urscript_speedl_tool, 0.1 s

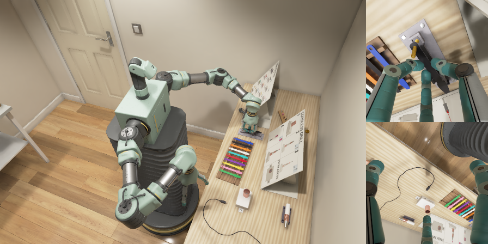R -51 1035 561, 0 100 0, 30 0 95, 142, tips 0 -82 147, 71 41 147, -71 41 147. L 335 1256 1073, 0 100 1, 39 -1 92, 12, tips 0 16 147, 10 -8 146, -10 -8 146. Base. Camera 2101, -6 73 68, 100 8 0

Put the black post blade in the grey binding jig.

speedl(in_tool([0.000, 0.000, 0.000, 0.00, 0.00, 0.00]), a=5) # right
rq_move(0) # right
set_thumb([0.000, 0.000, 0.000]) # right
set_index([0.000, 0.000, 0.000]) # right
set_middle([0.000, 0.000, 0.000]) # right
speedl(in_tool([0.004, -0.002, 0.041, 0.00, 0.00, 0.04]), a=5) # left
rq_move(255) # left
set_thumb([0.000, 0.000, 0.000]) # left
set_index([0.000, 0.000, 0.000]) # left
set_middle([0.000, 0.000, 0.000]) # left
set_base([0.000, 0.000, 0.00])
